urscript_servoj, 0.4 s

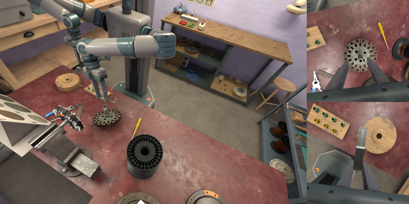R joints 121 35 -108 137 -74 72 -103, 408 -128 130, 5 1 -100, 34 -94 0, 25. L joints 117 32 -111 110 -85 91 -117, 595 213 151, 17 30 -94, 15 93 32, 58. Torso joints 541. Base. Camera 961 637 747, -62 -22 -75, -46 88 13
servoj([2.1175, 0.6053, -1.8796, 2.3928, -1.2997, 1.2605, -1.8020]) # right
rq_move(205) # right
servoj([2.0459, 0.5568, -1.9402, 1.9173, -1.4828, 1.5854, -2.0478]) # left
rq_move(140) # left
set_torso([0.541])
set_base([0.000, 0.000, 0.0000])

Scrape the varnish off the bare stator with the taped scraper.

servoj([2.1165, 0.6049, -1.8805, 2.3933, -1.3018, 1.2599, -1.8009]) # right
rq_move(255) # right
servoj([2.0544, 0.5732, -1.9577, 1.9348, -1.5277, 1.5669, -2.2143]) # left
rq_move(146) # left
set_base([0.000, 0.000, -0.0001])
